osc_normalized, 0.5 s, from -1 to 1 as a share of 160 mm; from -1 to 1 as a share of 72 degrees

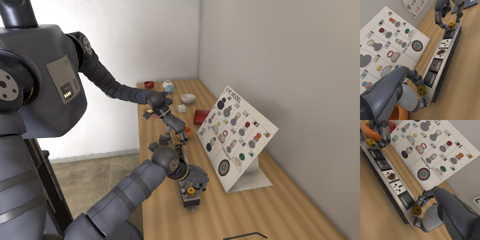R 482 -110 63, 0 0 -100, 85 52 0, 31, tips 15 24 124, 24 70 125, 6 70 125, -10 42 58, -22 41 53. L 441 174 61, -1 2 -100, -89 45 1, 35, tips 15 -21 124, 24 -71 125, 6 -71 125, -10 -40 62, -22 -40 55. Base. Camera 415 -594 610, 5 87 -49, 100 -6 -1

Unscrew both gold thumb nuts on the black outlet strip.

[-0.003, -0.003, -0.001, -0.001, 0.000, -0.759, 0.45, -0.001, 0.012, 0.000, -0.003, -0.013, 0.000, 0.000, -0.020, 0.000, 0.001, -0.010, 0.039, 0.006, -0.007, 0.033, -0.001, 0.006, 0.001, -0.003, 0.002, -0.750, 0.47, -0.001, -0.032, 0.000, 0.000, 0.021, 0.000, 0.000, 0.033, 0.000, 0.000, 0.001, 0.026, 0.003, -0.002, 0.018, 0.000, 0.000, 0.000]
